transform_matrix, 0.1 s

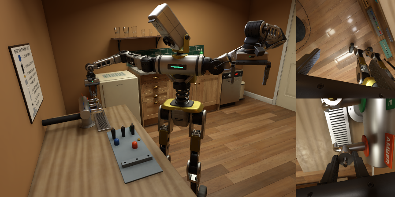R 116 -675 201, 0 0 -100, 75 -66 0, 30. L 330 373 423, 0 0 -100, 0 -100 0, 110. Base. Camera 1198 308 641, -85 -40 -34, -41 91 -5
right matrix: 0.660 0.751 -0.001 0.116 0.751 -0.660 0.001 -0.675 0.000 -0.001 -1.000 0.201; gripper: 0.030
left matrix: 1.000 0.001 0.000 0.330 0.001 -1.000 0.000 0.373 0.000 0.000 -1.000 0.423; gripper: 0.110
base: 0.000 0.000 0.000

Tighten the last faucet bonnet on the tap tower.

right matrix: 0.679 0.734 -0.001 0.117 0.734 -0.679 0.002 -0.675 0.001 -0.002 -1.000 0.201; gripper: 0.000
left matrix: 1.000 0.001 0.000 0.331 0.001 -1.000 0.000 0.374 0.000 0.000 -1.000 0.423
